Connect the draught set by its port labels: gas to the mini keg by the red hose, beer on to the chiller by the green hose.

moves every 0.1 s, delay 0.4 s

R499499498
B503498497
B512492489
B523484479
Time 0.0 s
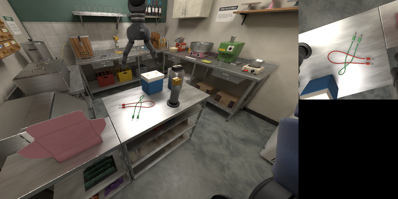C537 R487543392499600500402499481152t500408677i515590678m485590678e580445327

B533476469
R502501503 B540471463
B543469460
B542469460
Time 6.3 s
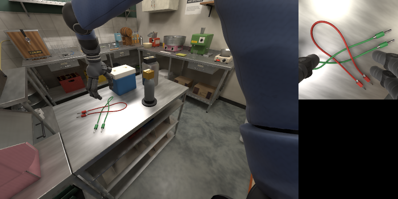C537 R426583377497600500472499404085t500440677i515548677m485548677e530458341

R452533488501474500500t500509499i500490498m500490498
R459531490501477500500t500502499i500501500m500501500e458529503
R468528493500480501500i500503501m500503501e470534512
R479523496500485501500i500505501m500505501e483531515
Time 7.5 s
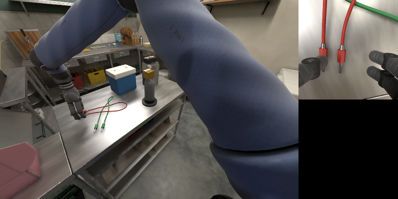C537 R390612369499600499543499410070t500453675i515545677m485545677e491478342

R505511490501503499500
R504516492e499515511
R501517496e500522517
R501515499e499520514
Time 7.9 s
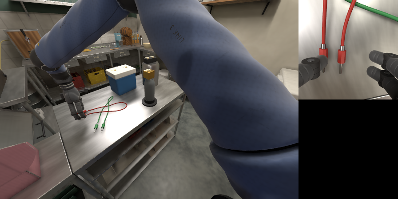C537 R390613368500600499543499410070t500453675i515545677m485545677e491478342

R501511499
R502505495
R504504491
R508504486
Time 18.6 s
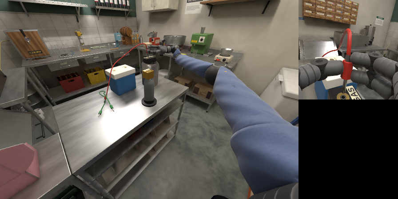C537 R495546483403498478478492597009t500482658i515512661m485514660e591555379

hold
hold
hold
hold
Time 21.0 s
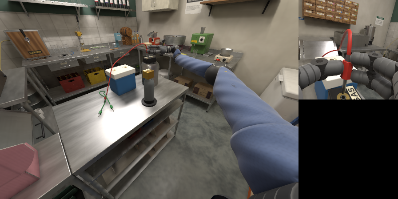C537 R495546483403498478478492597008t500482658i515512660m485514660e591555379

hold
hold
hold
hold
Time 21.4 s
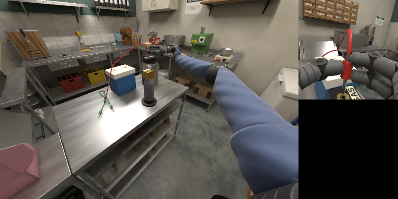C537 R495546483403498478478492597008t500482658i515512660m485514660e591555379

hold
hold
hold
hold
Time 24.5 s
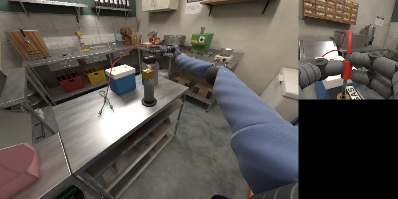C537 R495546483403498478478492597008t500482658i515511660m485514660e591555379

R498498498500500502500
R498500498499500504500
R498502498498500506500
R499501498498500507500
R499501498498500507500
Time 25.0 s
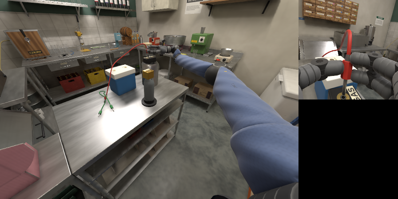C537 R495546483403498478478492597008t500482658i515511660m485514660e591555379

R499501498498500507500
R499501498498500507500
R499501498499499507500
R500502498499499505500
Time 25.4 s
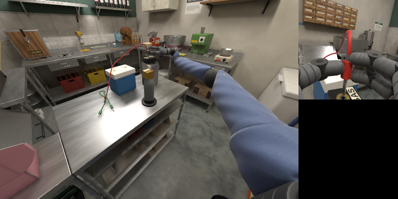C537 R495547483403490478479492597008t500482658i515511660m485514660e591560379

R500503498
R500502498
R499503498
R498503498
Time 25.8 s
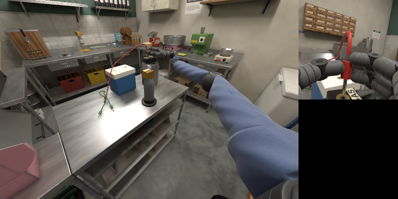C537 R495547484404481478479492597008t500482658i515511660m485514660e589568379

R499503498
R499502498
hold
hold
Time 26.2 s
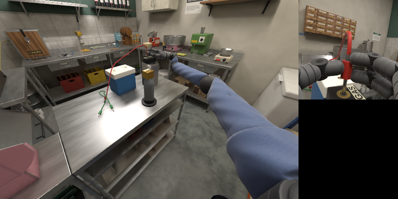C537 R495550484405479477479493597008t500482658i515511660m485514660e588570379

Ri500483490
R498499498t500516491i500486492m500485492
Rt500507496i500496496m500495496
Rt500498500i500507499m500505499
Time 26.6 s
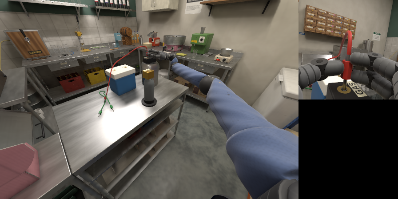C537 R496551484405479477479493597008t500482658i515511660m485514660e588571379

R498499498500500500500t500495501i500510500m500508500
R497498497500500495500t500494502i500511501m500508500
R496497497500500490500t500494501i500507501m500507500
R495495497500500487500i500502500
R495497497500501486500t500499500m500501500
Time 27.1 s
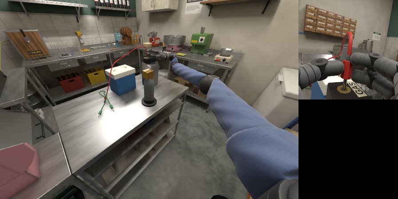C537 R495551484405479478479493597013t500481658i515516659m485517660e588571379

R496497497500501486500t500501500m500498500
R497497497500500487500t500502500
R497498497500500491500
R498498498
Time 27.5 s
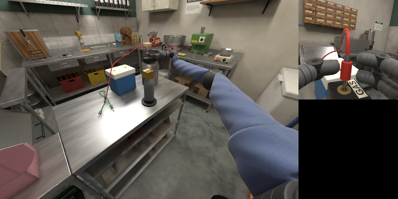C537 R494551484403492477478496597025t500475659i515522660m485524660e590563379

hold
hold
hold
hold
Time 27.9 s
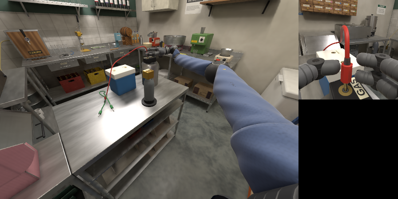C537 R493552483403507478478500598022t500477659i515522660m485522660e591551379

hold
R498498498
hold
hold
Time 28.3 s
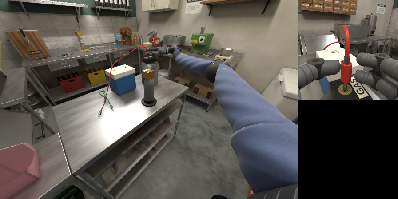C537 R493552483403507478478500598022t500477659i515522660m485522660e591551379

hold
hold
R499497497t500499500i500498500m500498500
R499495497i500495500m500495500
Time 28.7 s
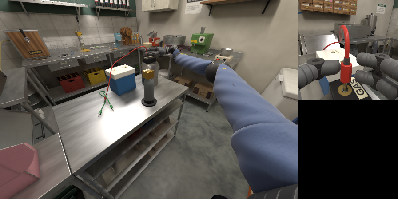C537 R493552483403507478478500598022t500477659i515522660m485522660e590551379

hold
Ri500495500m500495500
Ri500495500m500495500
Ri500495500m500495500
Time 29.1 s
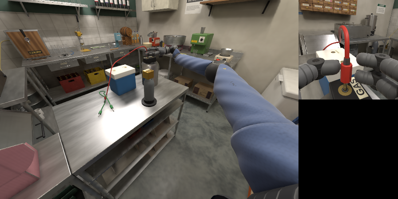C537 R493551483403507478478500598021t500476659i515520660m485520660e591551379

Ri500495500m500495500
Ri500495500m500501500
Ri500495500m500501500
Ri500495500
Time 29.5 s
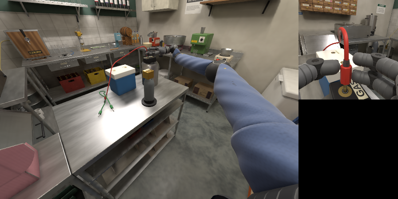C537 R493551483403507478478500598017t500476659i515515660m485515660e591550379

Rt500509496i500496497m500493497
R499499498t500516493i500492494m500487494
R498502498t500522489i500487491m500482491
R499506498
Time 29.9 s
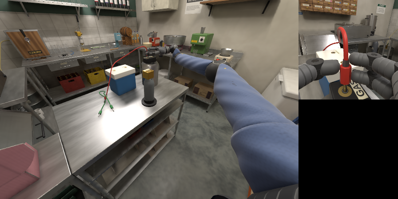C537 R493551483403507478478500598014t500476659i515509660m485515660e591551379

R499508498i500486492
R499509498t500519490m500483491
R499509498e497512501
R499509498e499511501
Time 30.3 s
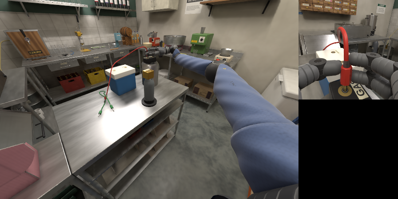C537 R493552483403507478478500598008t500480657i515508659m485513659e591551379

R498506498e496510501
R498505498
R498502498
R498498498
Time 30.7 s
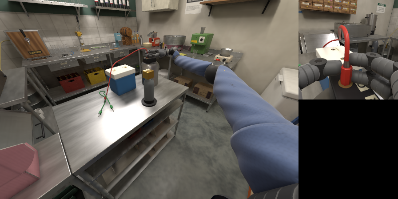C537 R493555484403507478478499598008t500481658i515508659m485513660e591553379

R498496498
R498494498
R498494497
R498494497
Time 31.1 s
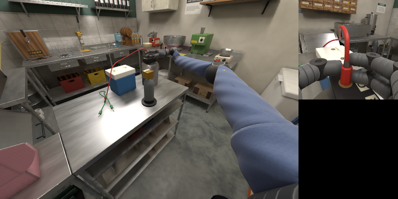C537 R493555484403507478478499598007t500481658i515508659m485513660e591553379

hold
hold
hold
Rt500518490i500487493m500484492
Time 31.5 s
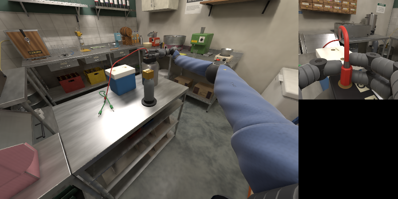C537 R493555483403507478478500598007t500481658i515508659m485513660e591552379

R498495497t500510495i500497497m500493496
Rt500501499i500508500m500504499
R498496498t500497501i500513501m500508500
Rt500496501i500513501m500509500
Rt500496501i500509501
R499498498t500497500i500503500m500503500
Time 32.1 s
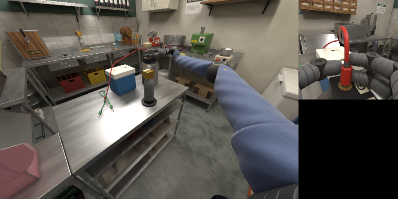C537 R493554483403507478478500598008t500481658i515508659m485513660e592552379

R499496498t500499500
R499494497m500499500
R499494497t500501500
hold
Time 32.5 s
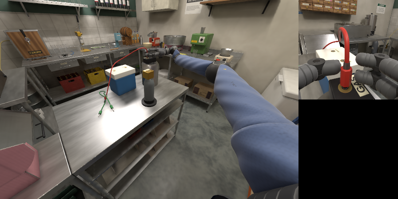C537 R493553484403507478478500598023t500477659i515522660m485522660e591551379

R499497498
hold
hold
hold
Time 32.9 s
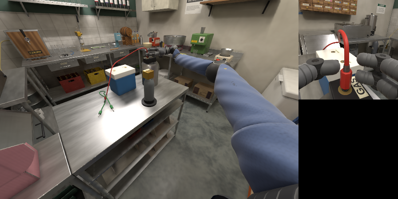C537 R493552483403507478478500598023t500476658i515522660m485522660e591551379

hold
R499497498t500505500i500495500m500495500
R499496498
hold
Rt500498500i500495500m500495500
Ri500495500m500495500
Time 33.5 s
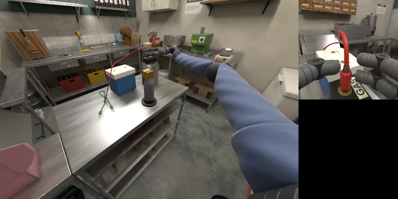C537 R493552483403507478478500598023t500477658i515522660m485522660e591551379

Ri500495500
Ri500495500m500495500
Ri500495500m500501500
Ri500495500m500501500
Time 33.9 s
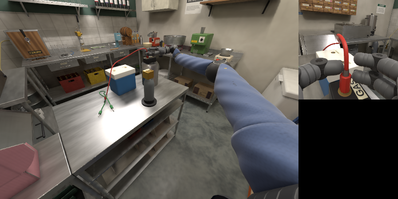C537 R493551484403507478478500598013t500480658i515516660m485516660e591550379

Rt500502500i500501500m500499500
Rt500507498i500498498m500494498
R499499497t500513494i500493495m500489495
R499502497t500518490i500487492m500484491
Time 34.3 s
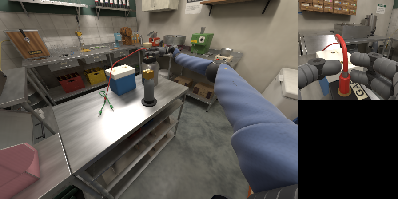C537 R493551484403507478478500598011t500478658i515510660m485513660e591551379

R499505498t500517490i500487493m500483491
R499508498t500516491i500488494m500483491
R500512498m500483491
R500515499m500483491
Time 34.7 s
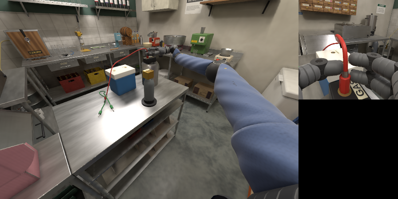C537 R493551483403507478478500598003t500484657i515507658m485512660e591551379

R501517499t500515491
R501517500i500489495m500482490
R501516500t500515492
R502513500
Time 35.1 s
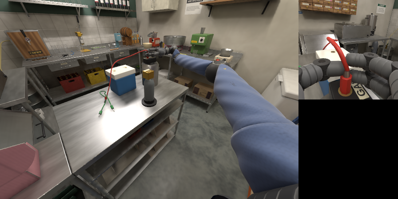C537 R492553484403507478478499598000t500486656i515504656m485511660e591552380

R502509500
R502506500
R502504500
Ri500489495
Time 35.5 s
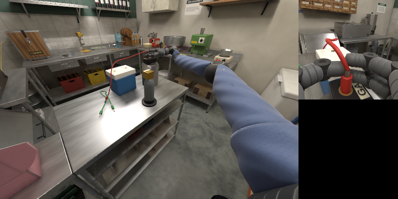C536 R492553485403508478478499598000t500487655i515504656m485511661e590552381

R502504499t500516491
Rm500482489
hold
hold
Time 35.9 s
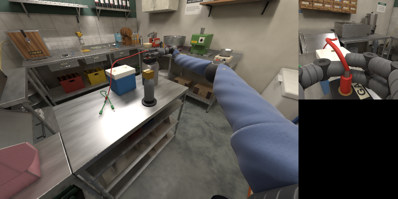C537 R492553484403508478478500598000t500486656i515503656m485510661e590551380

hold
hold
R502503499
Rt500511494i500495497m500489492
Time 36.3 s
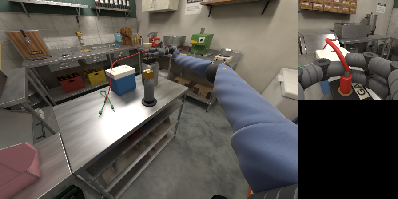C537 R492553484403507478478500598000t500486656i515503657m485510661e591551380

R501502499t500496500i500511502m500504497
R502501499t500484504i500520503m500517499
R503501499t500481503i500522503m500516499
R504498499500501500500t500481502i500521502m500520500
R508493498500506498500t500491500i500512501m500510500e520483493
R514490496499511496500t500498500m500505500e539460484
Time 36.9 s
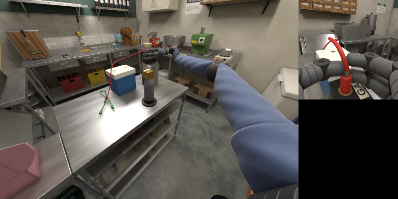C537 R492553484403507478478500598003t500484656i515508658m485512661e591551379

R517490494499513495500t500502500e544450479
R513492493499513494500e538450477
R509494494499513494500e531454477
R509494494499513494500e528458476
